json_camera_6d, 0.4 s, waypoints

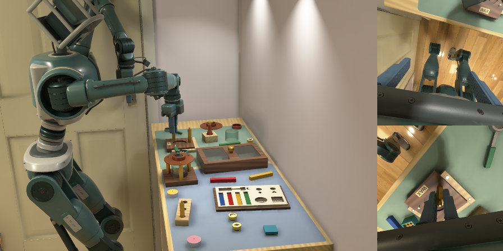R -63 18 1977, 3 94 33, 44 -31 84, 13. L -249 -123 1982, 3 94 33, 13 33 -94, 110. Base. Camera 1594, -3 -94 -33
{"right": {"position": [-0.063, 0.018, 1.977], "rotation": [-0.898, -0.123, 0.421, 0.438, -0.308, 0.844], "gripper": 0.013}, "left": {"position": [-0.249, -0.123, 1.982], "rotation": [0.991, -0.071, 0.112, 0.129, 0.325, -0.937], "gripper": 0.110}, "base": [0.000, 0.000, 0.000]}

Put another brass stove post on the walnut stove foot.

{"right": {"position": [-0.063, 0.019, 1.978], "rotation": [-0.195, -0.322, 0.926, 0.980, -0.091, 0.175], "gripper": 0.009}, "left": {"position": [-0.249, -0.123, 1.982], "rotation": [0.991, -0.071, 0.112, 0.129, 0.325, -0.937], "gripper": 0.110}, "base": [0.000, 0.000, 0.000]}
